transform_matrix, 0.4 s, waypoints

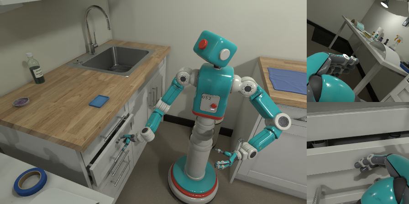R 360 -399 695, 70 -43 -57, -52 -85 0, 55, tips 10 -1 82, 16 63 82, 4 66 82, -7 27 43, -14 26 39. L 339 77 792, 10 -99 0, -99 -10 1, 63, tips 10 8 81, 14 -69 82, 3 -70 83, -8 -70 80, -19 -69 68. Camera 924 -5 1451, -77 -28 -58, -35 94 0
right matrix: 0.486 -0.523 0.700 0.360 -0.300 -0.852 -0.429 -0.399 0.821 -0.001 -0.571 0.695; gripper: 0.055; thumb: 0.010 -0.001 0.082; index: 0.016 0.063 0.082; middle: 0.004 0.066 0.082; ring: -0.007 0.027 0.043; little: -0.014 0.026 0.039
left matrix: 0.011 -0.994 0.105 0.339 0.002 -0.105 -0.994 0.077 1.000 0.012 0.001 0.792; gripper: 0.063; thumb: 0.010 0.008 0.081; index: 0.014 -0.069 0.082; middle: 0.003 -0.070 0.083; ring: -0.008 -0.070 0.080; little: -0.019 -0.069 0.068

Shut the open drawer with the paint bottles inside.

right matrix: 0.488 -0.523 0.699 0.360 -0.298 -0.853 -0.429 -0.423 0.821 0.001 -0.572 0.696; gripper: 0.057; index: 0.017 0.066 0.082; middle: 0.005 0.065 0.083
left matrix: 0.010 -0.994 0.105 0.340 0.002 -0.105 -0.995 0.077 1.000 0.010 0.001 0.792
